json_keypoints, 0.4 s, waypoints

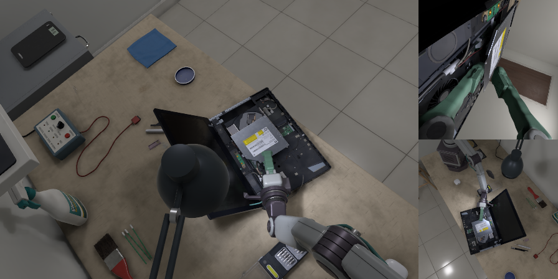R 352 -509 783, 8 -94 -34, 3 -34 94, 14. Camera 372 -196 1590, 17 -42 -89, -98 -3 -17
{"arm": {"points": [342.2, -396.6, 824.1, 351.4, -503.2, 767.1, 352.3, -514.7, 799.1]}}

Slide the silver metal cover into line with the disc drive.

{"arm": {"points": [339.0, -385.3, 824.5, 348.1, -491.9, 767.5, 349.0, -503.4, 799.5]}}
